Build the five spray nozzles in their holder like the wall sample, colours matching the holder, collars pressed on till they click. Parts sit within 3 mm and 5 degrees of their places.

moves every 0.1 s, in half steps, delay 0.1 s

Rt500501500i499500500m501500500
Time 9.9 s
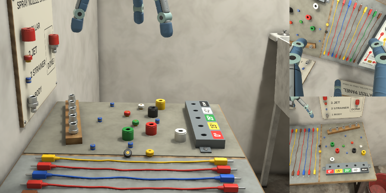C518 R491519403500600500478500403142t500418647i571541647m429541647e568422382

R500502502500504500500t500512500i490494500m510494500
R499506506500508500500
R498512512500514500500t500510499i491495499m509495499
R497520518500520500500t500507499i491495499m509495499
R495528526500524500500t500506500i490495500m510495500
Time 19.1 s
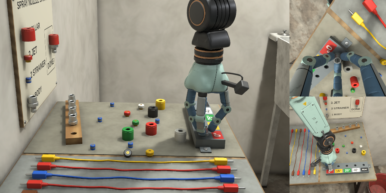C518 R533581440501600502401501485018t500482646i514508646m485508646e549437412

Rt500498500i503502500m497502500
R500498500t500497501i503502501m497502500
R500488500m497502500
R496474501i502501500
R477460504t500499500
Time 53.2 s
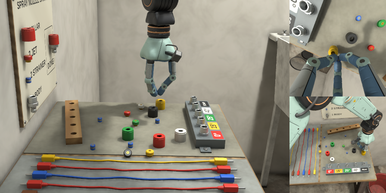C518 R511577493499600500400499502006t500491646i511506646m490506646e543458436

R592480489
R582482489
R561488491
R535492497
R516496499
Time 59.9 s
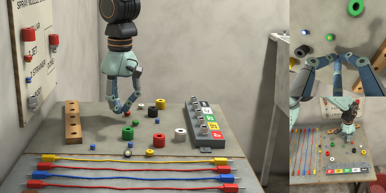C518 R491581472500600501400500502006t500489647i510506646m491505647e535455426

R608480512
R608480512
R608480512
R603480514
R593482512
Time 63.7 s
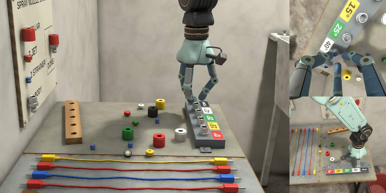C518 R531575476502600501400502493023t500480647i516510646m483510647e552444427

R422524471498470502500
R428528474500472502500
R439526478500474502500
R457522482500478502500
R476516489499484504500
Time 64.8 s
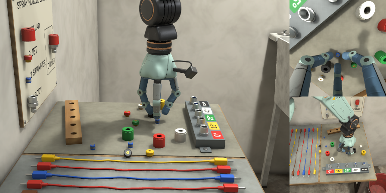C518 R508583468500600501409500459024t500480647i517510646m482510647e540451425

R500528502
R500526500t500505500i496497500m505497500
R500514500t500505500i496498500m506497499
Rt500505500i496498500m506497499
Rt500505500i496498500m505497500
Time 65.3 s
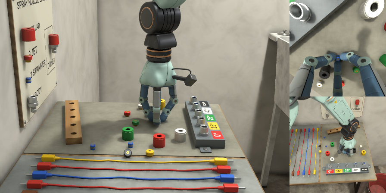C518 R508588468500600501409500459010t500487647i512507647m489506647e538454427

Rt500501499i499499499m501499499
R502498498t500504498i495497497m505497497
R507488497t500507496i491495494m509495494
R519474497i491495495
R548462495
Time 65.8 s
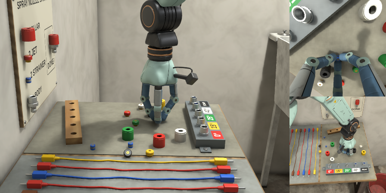C518 R510585468500600501409500459006t500489647i510506646m491505646e540451426

R575456490i492496496m508496496
R588452488
R588456488498500500500
R565470490
R540482495
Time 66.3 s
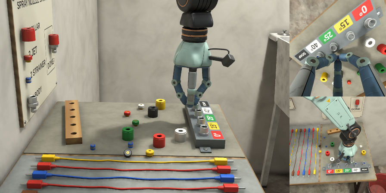C518 R530574465499600500409500460006t500489646i510506646m491505646e551440422

R518492499
R506498499
hold
hold
hold
R500512502
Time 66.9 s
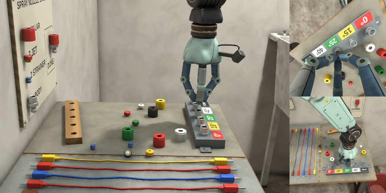C518 R534572465500600500409500460006t500489646i510506646m491505646e554438420

R502524502
R502524502
R500516500
R500510500
R500508500
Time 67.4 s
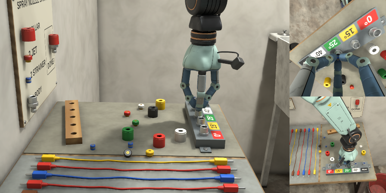C518 R534577465500600500409500459006t500489646i510506646m491505646e553440423

hold
Ri493495496m508495495
hold
hold
hold
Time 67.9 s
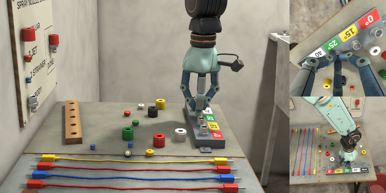C518 R534578465500600500409500459006t500489646i511506646m491505646e552441423

Rt500503498i496498498m504498498
Rt500501500i499500500m500500501
Rt500498500i502501500m498501500
Rt500496500i503502500m497502500
Rm498501499
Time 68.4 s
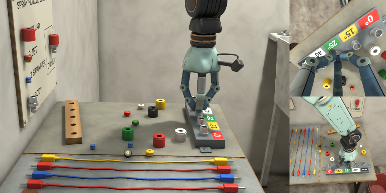C518 R534578465500600500409500459011t500487647i512507646m489506647e552441423

Rm498501500
Rm498501500
hold
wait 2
R494490497500498500500t500495500i503502500m496502500
R483482491500494500500
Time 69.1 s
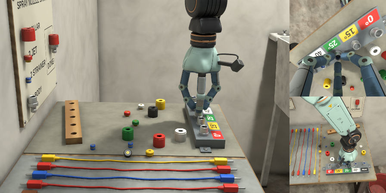C518 R533577465500600500409500459017t500483647i514509646m486508646e552440423

R458484476500488500500
R432494462500484500500t500499500
R417502456500484500500
R411508452500484500500
R408512450500484500500
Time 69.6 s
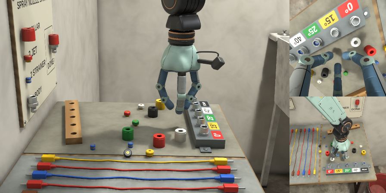C518 R518575456500600500414501448023t500480647i517510646m483510646e547440418

R406512449500484502500
R408512450498484502500
R408512450500482502500
R406512449500482502500
R409510452500484502500
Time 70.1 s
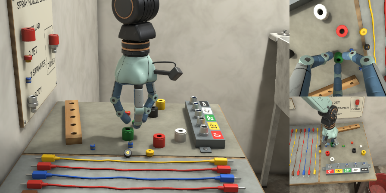C518 R490579441500600500425500434023t500480647i517510646m483510646e533447410

R413512453500484500500
R424514459500486500500
R445514469500488502500
R468512484498490502500
R487506493
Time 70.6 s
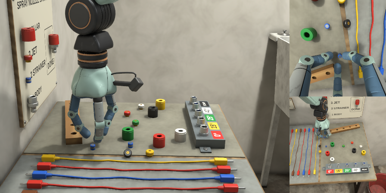C518 R472582431501600500434500425024t500480647i517510646m483510646e523454406

hold
R500500500
hold
hold
R500516500t500505500i496497500m504498500
R500528500
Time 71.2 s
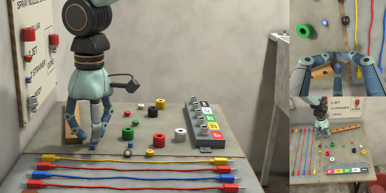C518 R472584431500600500434500425022t500481647i516510646m483509646e523455406

R500524500t500505500m504498500
R500512500t500505500i496498500m504498500
Rt500505500i496498500m504498500
R500502500t500505500i496498500m504497500
Rt500505500i496497500m504497500
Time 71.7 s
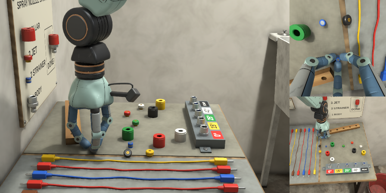C518 R472587431500600500434500425008t500489647i511506647m489507647e521458407

R502498500t500502498i497498498m503498498
R508490502t500505496i493496495m507496495
R520480504t500506496i491495494m509495494
R550476505m508496495
R579474511i492496496m507496496
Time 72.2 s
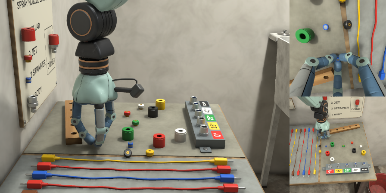C518 R475584432500600500434500425006t500489646i510505646m490506646e523455407

R595476512
R603478514
R607480514
R609480515
R607480514
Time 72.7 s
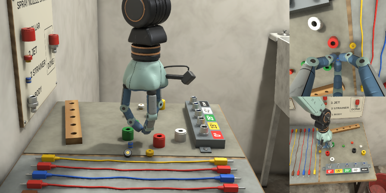C518 R505578436499600500434499425006t500489646i510505646m490506646e540440408

R607478514
R601480513
R591482513
R567488511
R542492506
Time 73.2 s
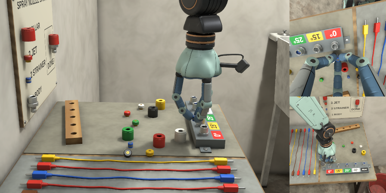C518 R531573439500600500434500425006t500489646i510505646m490506646e553432407

R518496503
R504500501
hold
hold
hold
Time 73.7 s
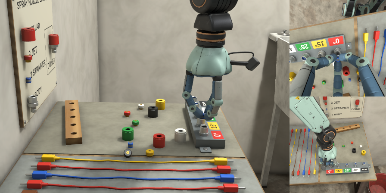C518 R533572440500600500434500425006t500489646i510505646m490506646e554432407

R500512500
R502522502
R500522502
R500516500
R500512500
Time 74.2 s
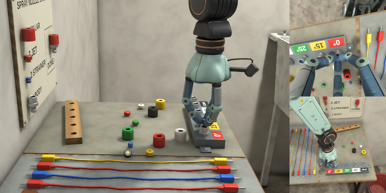C518 R533577440500600500434500425006t500489646i510505646m490506646e552434410

R500508500
R500504500
hold
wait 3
Rt500503499i496498498m504498498
Rt500499500i499500500m501500500
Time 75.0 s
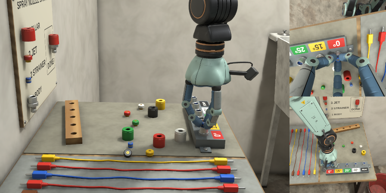C518 R533578440500600500434500425006t500489646i510506646m490506646e551435411

Rt500498500i502501500m498501500
Rt500497500i503502500m497502500
hold
Rt500498500i501501500m499501500
hold
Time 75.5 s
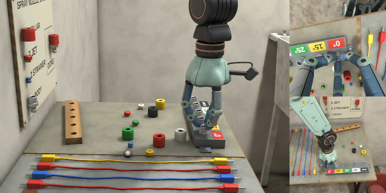C518 R533578440500600500434500425013t500486646i513507646m487508646e551435411

Rt500499500i501500500m499500500
Rt500499500
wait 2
R494490499500498502500t500495500i503503500m496502500
R486482497500496500500
R460486494500496500500i503502500
R432494491500494500500
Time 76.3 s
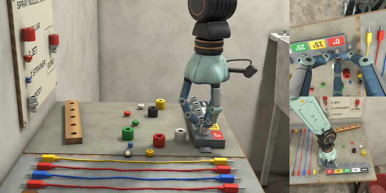C518 R531575440500600500435500424022t500480646i516510646m483509646e551434409

R414504490500492500500
R407512488500492500500
R403514485500494500500
R405516486500494502500
R413518487500494502500
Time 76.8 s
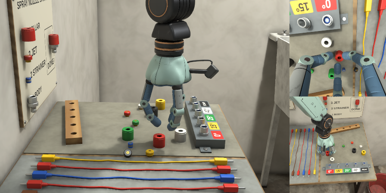C518 R507577436501600500440501420024t500480646i517510646m482510646e539441408

R425520490500494502500
R449520492500494502500
R474518495
R490512498502498502500
hold
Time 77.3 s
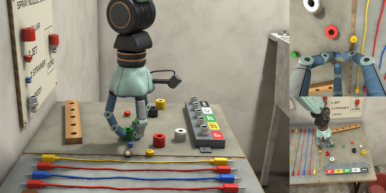C518 R492583434500600500444500417024t500480646i517510646m482510646e531447408

hold
hold
hold
R500514502t500504500i496498500m504498500
R500526502
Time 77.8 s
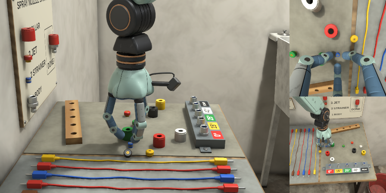C518 R492583434499600501445500417024t500480646i517510646m482510646e532447408

R500524500t500504500i496498500
R500514500t500504500i496498500m504498500
Rt500504500i496498500m504498500
Rt500504500i496497500m504498500
Rt500504500i496497500m504498500
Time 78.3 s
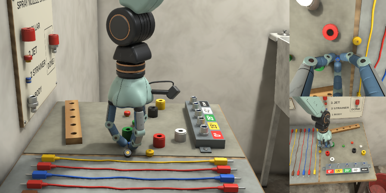C518 R492587434500600501444500417009t500487646i511506647m489506647e529450409

R500498500i498499500m504498500
R502488500t500502499i496498498m504498498
R509476504t500505497i492495495m508496495
R534464515t500506496i491495494m508495494
R560460526
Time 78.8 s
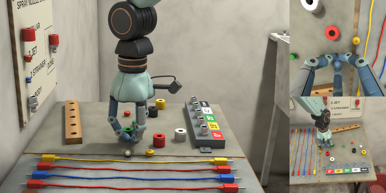C518 R495582436499600501445500417006t500488646i510505646m490506646e533446409

R581468534m507496496
R592476540i493496496
R592480540498500498500
R592480540
R588480539
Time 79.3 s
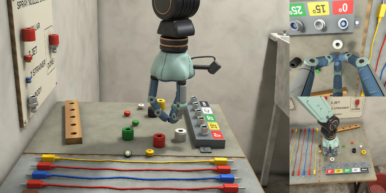C518 R517576445499600500445500417006t500488646i510505646m490505646e544439411

R581482536
R558488525
R536494515
R515498507
hold
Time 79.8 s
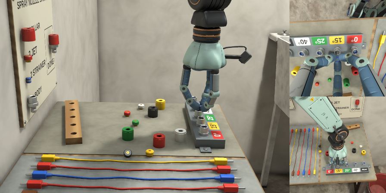C518 R533572452500600500445500417006t500488646i510505646m490505646e554434414

R500500500
hold
hold
R500512500
R500522500
R500522500
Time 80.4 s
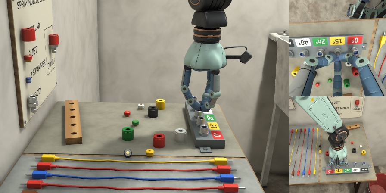C518 R533573452500600500445500417006t500488646i510505646m490505646e554435414

R500518500
R500512500
R500508500
hold
hold
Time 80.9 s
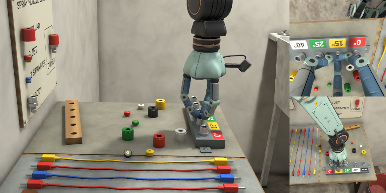C518 R533578452500600500445500417006t500488646i510505646m490505646e552438417

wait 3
Rt500503499i496498498m503498498
Rt500499500i499500500m501500500
Rt500498500i502501500m498501500
Rt500497500i502501500m498501500
hold
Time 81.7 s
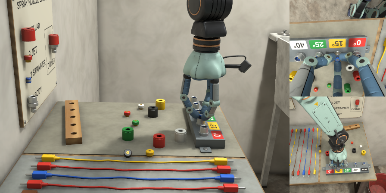C518 R533578452500600500445500417010t500486646i511506646m489506646e552438417

Rt500499500
Ri502501500m499501500
Rm499501500
Rt500499500
Rm499501500
hold
R498498500502504502500t500493500i506504500m494504500
R498494500502512502500
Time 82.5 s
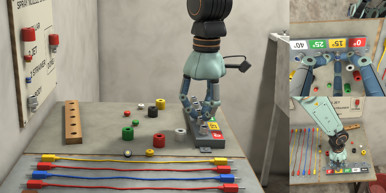C518 R533578452500600500444500417015t500484646i514508646m486508646e552437417

R497490495504520503500
R490486490505530505500
R477486483507536507500
R467492479507536505500
R458500474507538505500
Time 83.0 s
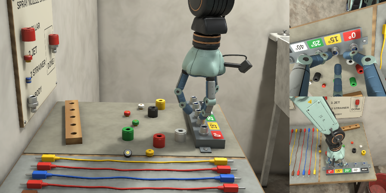C518 R531575450496600505428500431028t500478646i519511646m481511646e553435413

R453504469505536507500
R450506466505536507500
R451508468507536507500
R451508468507538507500
R449508468507538507500
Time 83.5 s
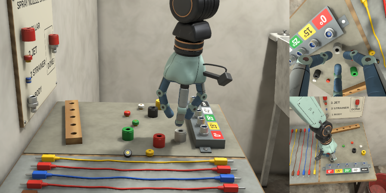C518 R518576442493599512408499460028t500478646i519511646m481511646e547435407

R449508468507538507500
R451508468505538507500
R451510468505538507500
R449510468507538507500
R451508468507538507500
